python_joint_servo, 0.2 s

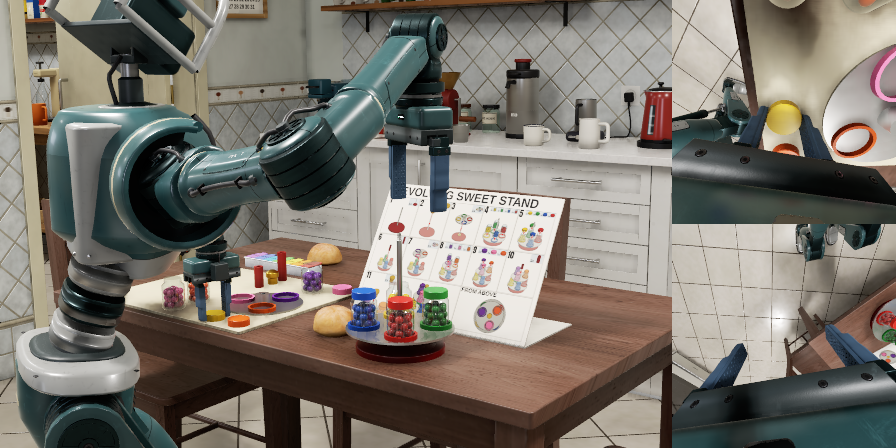R joints 129 76 -96 113 -68 115 -139, 339 -362 370, -1 0 -100, 0 100 0, 110. L joints 87 100 -123 125 68 -61 -46, 248 419 22, 1 0 -100, 97 23 1, 45. Torso joints 363. Base. Camera -233 -1522 575, 36 92 -18, 93 -37 -2
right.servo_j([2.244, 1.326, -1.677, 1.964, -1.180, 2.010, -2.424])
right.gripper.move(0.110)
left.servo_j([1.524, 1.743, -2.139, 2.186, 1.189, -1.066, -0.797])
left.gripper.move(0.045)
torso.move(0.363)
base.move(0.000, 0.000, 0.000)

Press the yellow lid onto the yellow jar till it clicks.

left.gripper.move(0.034)
